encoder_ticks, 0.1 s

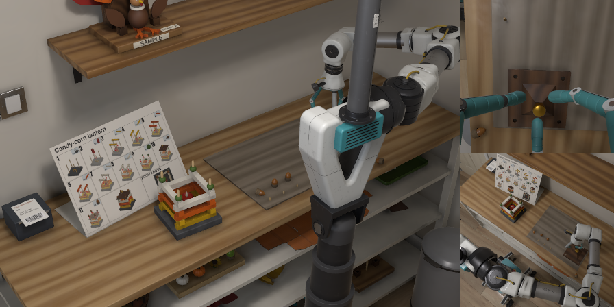R joints 96 71 -108 98 -90 76 -130, 484 -370 159, 3 1 -100, 92 -40 2, 34, tips 0 -23 199, 20 12 199, -20 12 199. Torso joints 435. Base. Camera -1100 1053 1482, 69 -45 -57, -54 -84 0
3142,2850,823,3161,1019,2913,574,34,0,-23,199,20,12,199,-20,12,199,435,0,0,2048

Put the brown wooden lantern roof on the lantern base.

3091,2865,814,3096,1011,2855,527,34,0,-23,199,20,12,199,-20,12,199,435,0,0,2048
